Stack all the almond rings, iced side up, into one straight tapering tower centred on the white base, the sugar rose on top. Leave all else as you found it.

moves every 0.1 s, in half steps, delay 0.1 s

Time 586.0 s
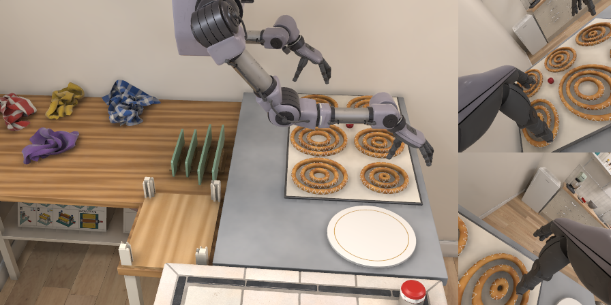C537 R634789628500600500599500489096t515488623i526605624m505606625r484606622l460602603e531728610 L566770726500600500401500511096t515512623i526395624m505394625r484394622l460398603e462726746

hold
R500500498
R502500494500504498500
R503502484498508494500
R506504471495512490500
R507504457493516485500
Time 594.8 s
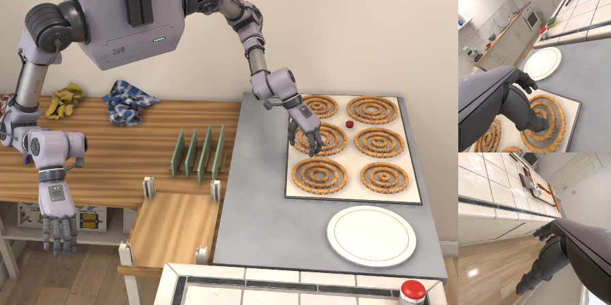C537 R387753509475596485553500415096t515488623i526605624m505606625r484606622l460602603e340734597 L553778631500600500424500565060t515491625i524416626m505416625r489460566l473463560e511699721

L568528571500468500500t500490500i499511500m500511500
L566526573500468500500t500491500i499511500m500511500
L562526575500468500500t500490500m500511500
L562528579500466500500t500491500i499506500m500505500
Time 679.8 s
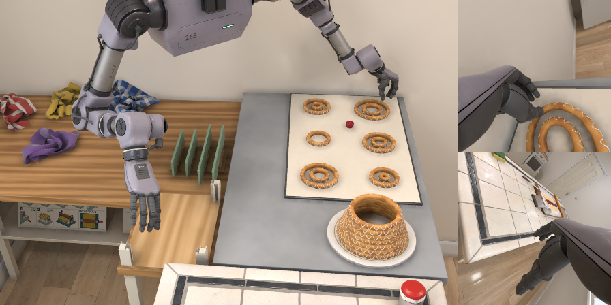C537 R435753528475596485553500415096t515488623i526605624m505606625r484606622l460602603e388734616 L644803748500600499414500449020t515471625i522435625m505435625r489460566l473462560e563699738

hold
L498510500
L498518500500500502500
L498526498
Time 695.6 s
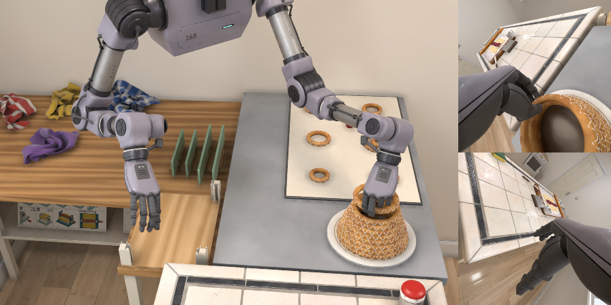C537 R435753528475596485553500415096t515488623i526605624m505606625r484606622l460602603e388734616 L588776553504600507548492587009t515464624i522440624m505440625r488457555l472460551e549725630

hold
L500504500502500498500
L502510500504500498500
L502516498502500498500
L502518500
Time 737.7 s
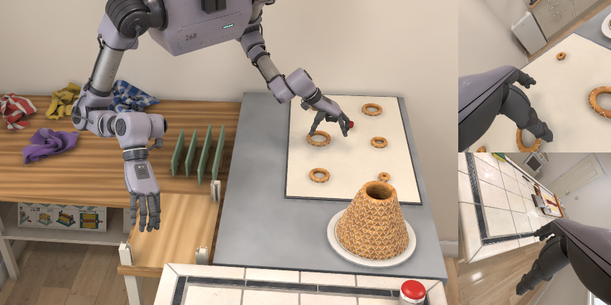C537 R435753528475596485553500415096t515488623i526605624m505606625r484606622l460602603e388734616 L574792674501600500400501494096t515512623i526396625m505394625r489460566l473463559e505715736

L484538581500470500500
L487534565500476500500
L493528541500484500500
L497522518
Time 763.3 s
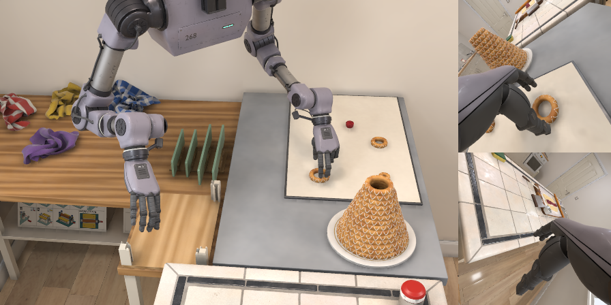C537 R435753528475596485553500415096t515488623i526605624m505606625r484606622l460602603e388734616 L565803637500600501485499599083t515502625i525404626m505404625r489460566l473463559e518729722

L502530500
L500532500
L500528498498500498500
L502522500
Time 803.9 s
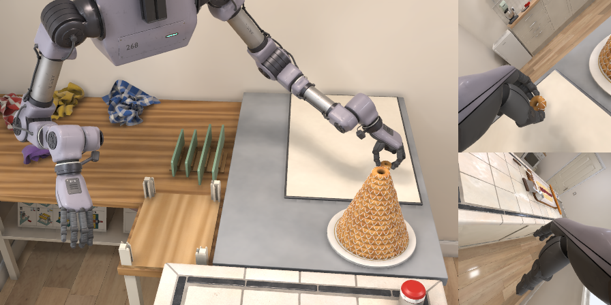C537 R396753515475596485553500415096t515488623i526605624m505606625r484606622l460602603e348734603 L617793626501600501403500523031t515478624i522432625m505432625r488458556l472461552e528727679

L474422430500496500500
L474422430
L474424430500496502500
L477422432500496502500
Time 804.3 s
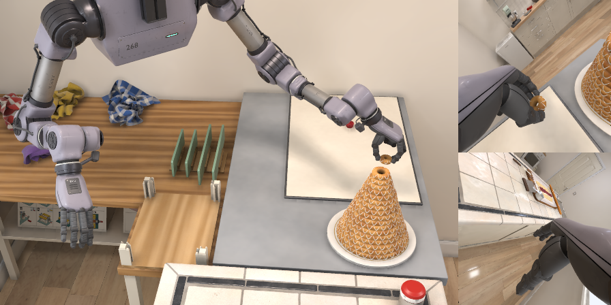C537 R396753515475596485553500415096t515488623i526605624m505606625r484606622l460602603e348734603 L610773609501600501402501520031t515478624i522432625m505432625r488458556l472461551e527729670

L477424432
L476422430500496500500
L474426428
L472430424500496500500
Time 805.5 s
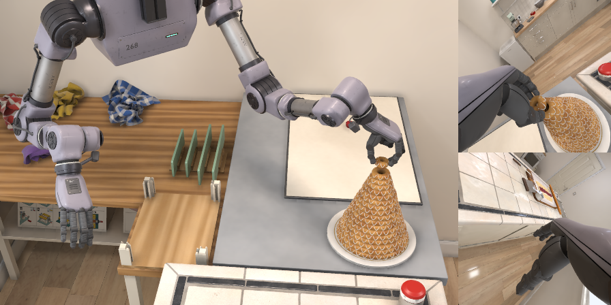C537 R396753515475596485553500415096t515488623i526605624m505606625r484606622l460602603e348734603 L595745566501600500401501511031t515478624i522432625m505432625r488458556l472461551e518725624

hold
hold
hold
L502506500
L504512500
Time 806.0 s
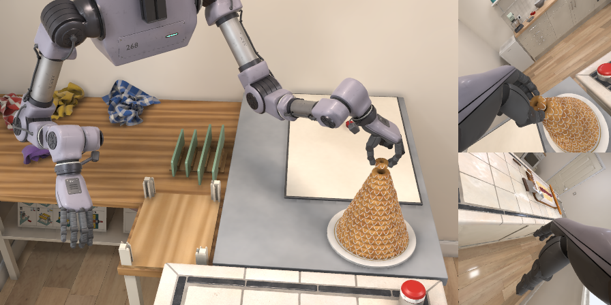C537 R396753515475596485553500415096t515488623i526605624m505606625r484606622l460602603e348734603 L595745565501600500401501511031t515478624i522432625m505432625r488458556l472461551e517725624

L504518500500500502500
L502520498
L500518498
L498514500t501490498i500504499m500505498r500499500l500499499
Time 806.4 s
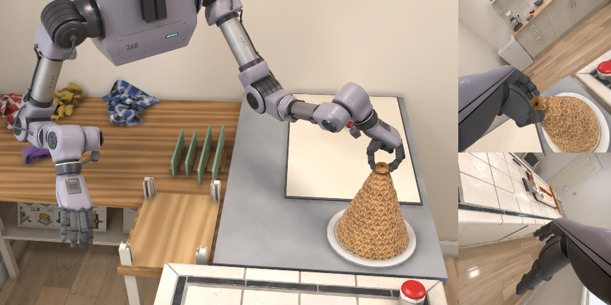C537 R396753515475596485553500415096t515488623i526605624m505606625r484606622l460602603e348734603 L595749565500600501401500512031t515478624i522432625m505432625r488458556l472461551e518725624

Lt500497500i500501500m500502500l500499500
L500502500t500501500i500499500m500499500r500501500l500501500
Lr500501500l500501501
Li500499500m500499500
Lt500500499i500499500m500499500
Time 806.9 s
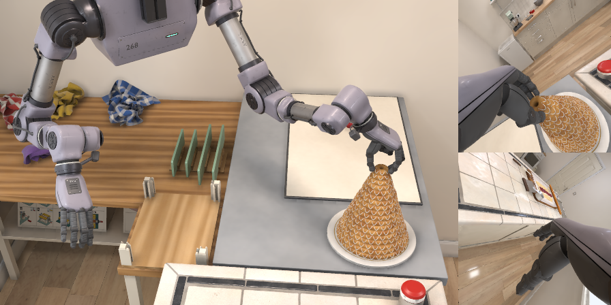C537 R396753515475596485553500415096t515488623i526605624m505606625r484606622l460602603e348734603 L595750565500600500401500511035t515480625i522431625m505430626r488458556l473461552e517726625

Lt500502500i500497500m500497500
Lt500506500i501492500m500491500r500501503l500501502
Lt500507500i501492500m500489499r500501505l500501504
Lt500504500m500490499r500501505l500501505
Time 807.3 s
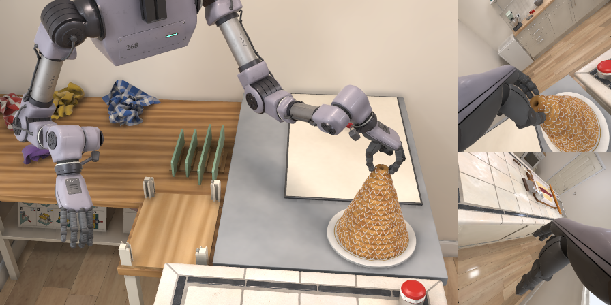C537 R396753515475596485553500415096t515488623i526605624m505606625r484606622l460602603e348734603 L595750565500600500401500511040t515482624i523427625m505427625r488459557l473461552e517726625

Lt500501500m500497500r500501506l500501505
Lt500499500m500501500r500501505
Lm500503500l500500502
Lm500502500l500500501
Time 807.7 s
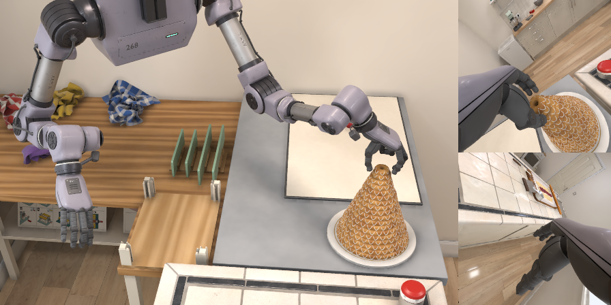C537 R396753515475596485553500415096t515488623i526605624m505606625r484606622l460602603e348734603 L595750565500600500401500512050t515486624i523421625m505419625r489460565l473463558e517726625

hold
hold
L500488500
L500474502t500498500i500502500m500501500
L502460506t500499500i500501500m500500501
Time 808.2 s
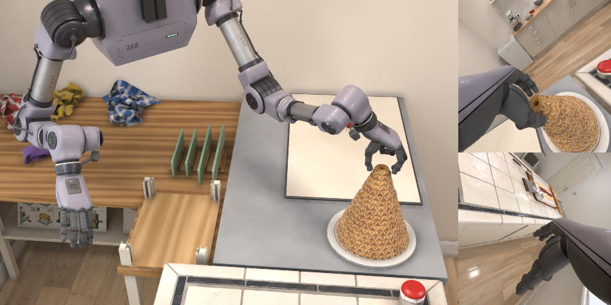C537 R396753515475596485553500415096t515488623i526605624m505606625r484606622l460602603e348734603 L595749565500600500401500512049t515486624i523421625m505421625r489460566l473463559e517725625

L501456516500498500500t500494500i500503500m500502500r500499499l500500499
L502472530500496500500t500499500i500501500m500501500r500500501l500500501
L502492548500494500500t500499500r500500501
L504512572500492500500t500495500i500503500m500504500r500500499l500499500
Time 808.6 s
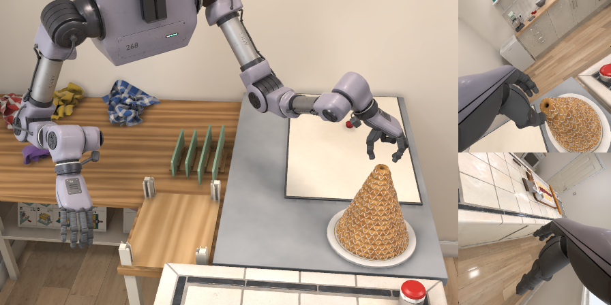C537 R396753515475596485553500415096t515488623i526605624m505606625r484606622l460602603e348734603 L595742570500600500400500509044t515482624i523424625m505422625r489460566l473463559e520726628

L505524590500492500500t501500500i500501500m500501500r500499500l500499500
L506534600500490500500t500495500i500503500m500502500r500500499l500500499
L506538602500490500500t500502500i500499500m500499500r500500501l500501500
L504540600500490502500
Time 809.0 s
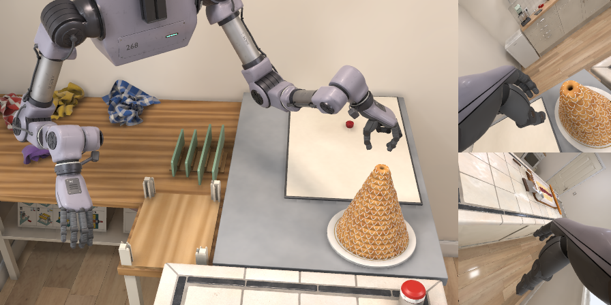C537 R396753515475596485553500415096t515488623i526605624m505606625r484606622l460602603e348734603 L597747590500600500400500503039t515479624i523426625m505424625r489460565l473462559e522732650

L506542602500490502500t500503500
L506542602500490500500
L506542600500490500500
L504544602500490500500m500501500
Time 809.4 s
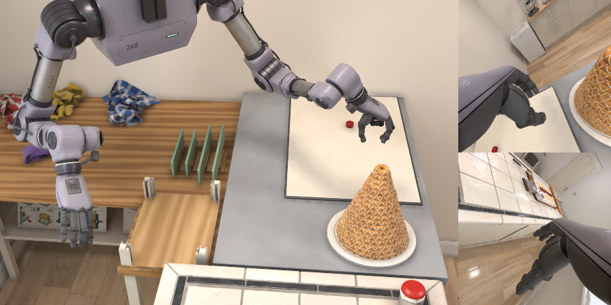C537 R396753515475596485553500415096t515488623i526605624m505606625r484606622l460602603e348734603 L598755609500600500400500496043t515482624i523425625m505424625r489460566l473463559e524731670

L506542600500490500500
L506540598500490500500
L506540598500488500500
L504542600500488500500
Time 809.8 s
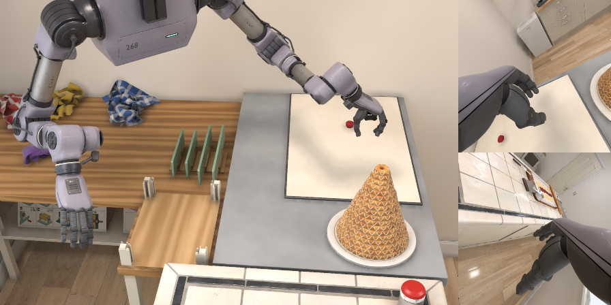C537 R396753515475596485553500415096t515488623i526605624m505606625r484606622l460602603e348734603 L599764631500600500401500488043t515482624i523424625m505424625r489460566l473463559e528720697

L506542598500490500500
L506540598500490502500
L506542600500490502500
L506542600500490500500
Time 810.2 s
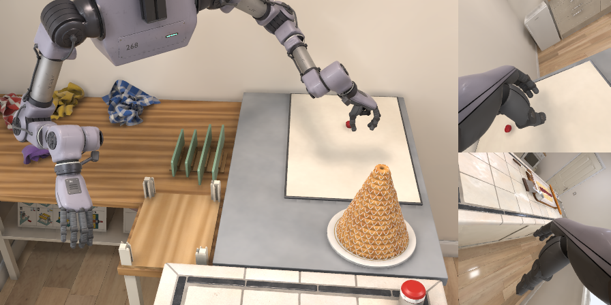C537 R396753515475596485553500415096t515488623i526605624m505606625r484606622l460602603e348734603 L600774653500600500402500480043t515482624i523424625m505425625r489460566l473463559e533701715

L504542602500490500500
L504542602500490500500
L506542600500490500500
L506542598502490500500
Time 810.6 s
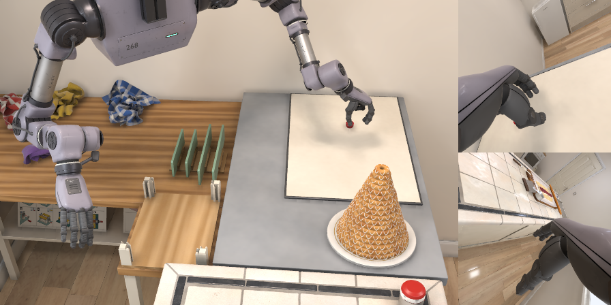C537 R396753515475596485553500415096t515488623i526605624m505606625r484606622l460602603e348734603 L601784677500600500404500472043t515482624i523424625m505425625r489460566l473463559e536685723

L506542602502488500500
L504542600500488500500
L504542596500490500500
L503540586500492500500
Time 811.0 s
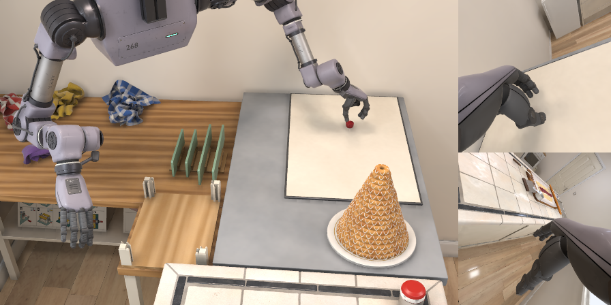C537 R396753515475596485553500415096t515488623i526605624m505606625r484606622l460602603e348734603 L602792696499600500406499465043t515482624i523424625m505425625r489460566l473463559e532688725

L503538570500492500500
L503530544
L502522520
L500512506
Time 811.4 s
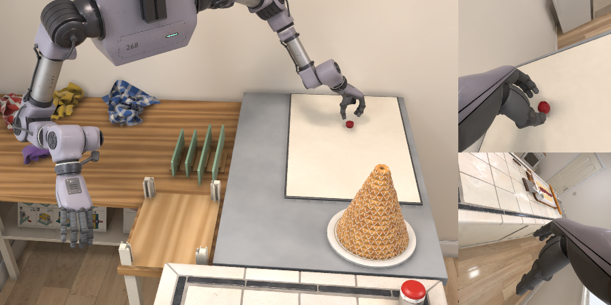C537 R396753515475596485553500415096t515488623i526605624m505606625r484606622l460602603e348734603 L603801712499600500408499460043t515482624i523424625m505425625r489460566l473463559e524697725

hold
hold
hold
L504510500500498498500
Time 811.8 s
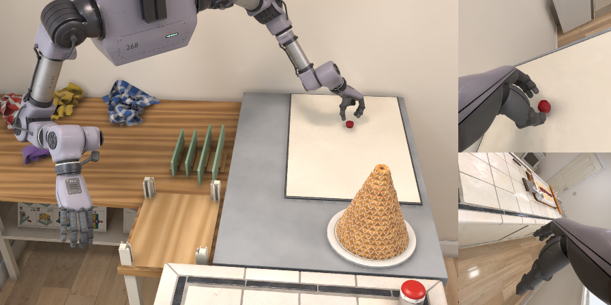C537 R396753515475596485553500415096t515488623i526605624m505606625r484606622l460602603e348734603 L603802712499600500408499460043t515482624i523424625m505425625r489460566l473463559e524698725

L504522498
L502530496500500498500
L502530498
L502528500
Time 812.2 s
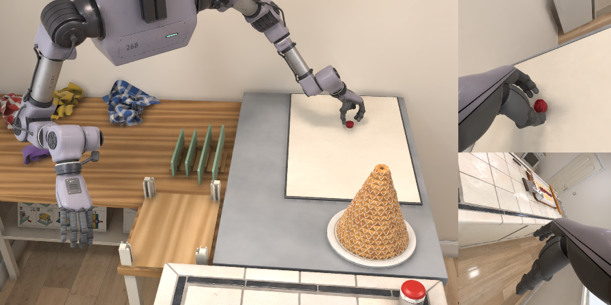C537 R396753515475596485553500415096t515488623i526605624m505606625r484606622l460602603e348734603 L604807712501600500408500460043t515482624i523424625m505425625r489460566l473463559e521706721

L500522500
L500512500
hold
hold
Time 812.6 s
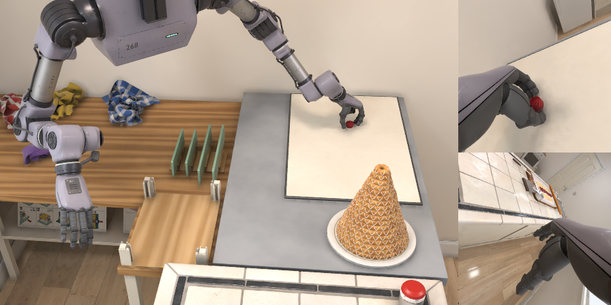C537 R396753515475596485553500415096t515488623i526605624m505606625r484606622l460602603e348734603 L604811712501600500408500460043t515482624i523424625m505425625r489460566l473463559e520710718

Lt500498500i500502500m500502500
Lt500495500i500505500m500505500
hold
L500500500t500495500i500505500m500505500
Lt500496500i500505500m500505500
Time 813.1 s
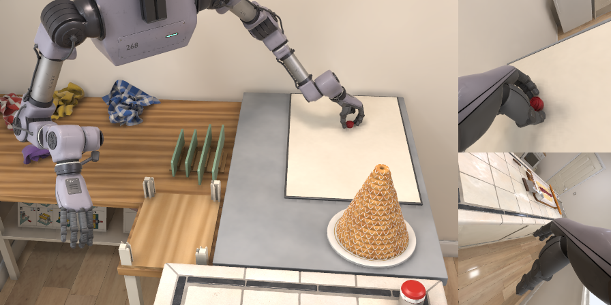C537 R396753515475596485553500415096t515488623i526605624m505606625r484606622l460602603e348734603 L604810712501600500408501460035t515479624i523428625m505429625r489460566l473463559e520710718

Lt500496500i500505500m500505500
Lt500496500i500505500m500505500
Lt500496500i500505500m500505500
Lt500501500i500505500m500501500
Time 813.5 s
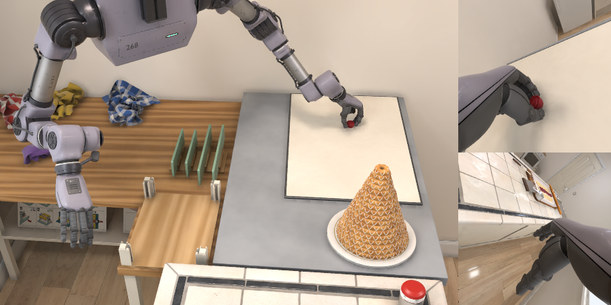C537 R396753515475596485553500415096t515488623i526605624m505606625r484606622l460602603e348734603 L604810712501600500408501460025t515475625i522434625m505434626r489460566l473463559e520710718

Lt500496499i500501499m500501499
Lt501491498i500502499m500503499r500500497l500499498
Ll500500497
Li500503499m500504499r500500497
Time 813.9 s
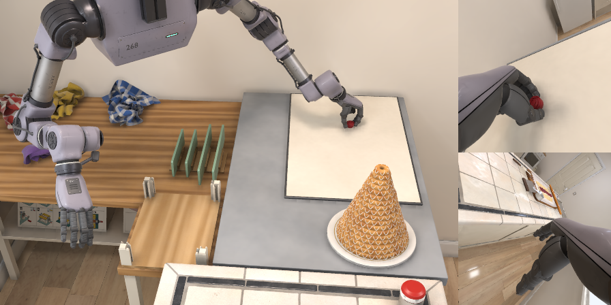C537 R396753515475596485553500415096t515488623i526605624m505606625r484606622l460602603e348734603 L604810712501600500408501460024t515474624i522435625m505435625r489460565l473463559e520710718

Li500504499r500500497l500500498
Ll500500498
Lr500500497l500500498
hold
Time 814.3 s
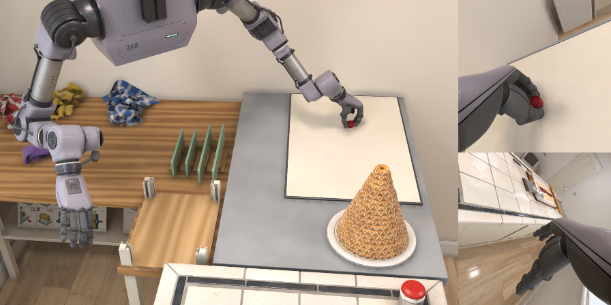C537 R396753515475596485553500415096t515488623i526605624m505606625r484606622l460602603e348734603 L604810712501600500408501460023t515473624i522435625m505435626r489460561l473463555e520710718

L500498500r500499497l500499498
L500486500
L500472498
L501452490
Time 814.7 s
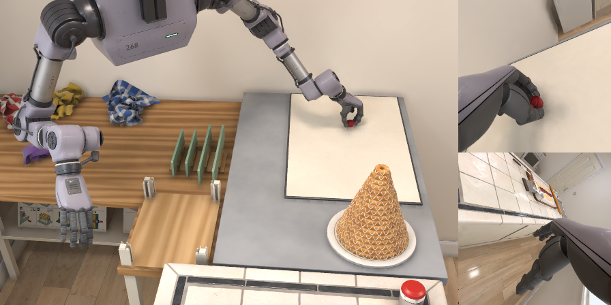C537 R396753515475596485553500415096t515488623i526605624m505606625r484606622l460602603e348734603 L604808712501600500408501460023t515473624i522435625m505435626r488459558l473462553e520709719

L498442476t500493498r500499499l500499499
L496444450500502500500
L494450426500504502500
L495456408500506502500
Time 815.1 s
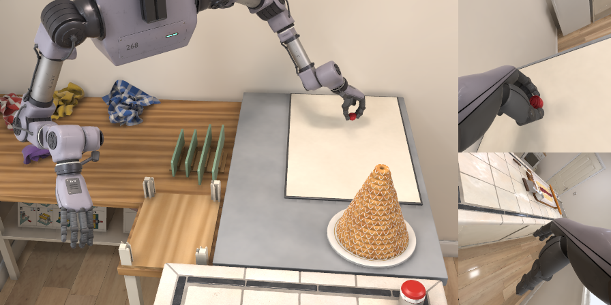C537 R396753515475596485553500415096t515488623i526605624m505606625r484606622l460602603e348734603 L603796702501600500408501461023t515473624i522435625m505435626r488458557l472461552e528693725

L496456402500506500500
L494456398500506500500
L494454398
L496454398500506500500
